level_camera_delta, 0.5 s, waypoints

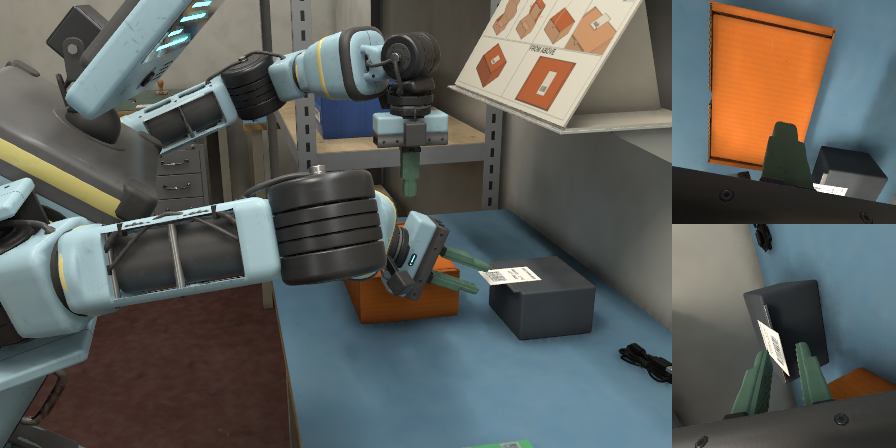R 186 392 897, 90 41 15, -40 91 -7, 25. L 110 306 1058, 0 100 -1, 99 0 11, 0. Base. Camera 474, -1 32 95, 100 3 0

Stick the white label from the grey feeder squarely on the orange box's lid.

R519501502500500500498 L500500500 B500500500
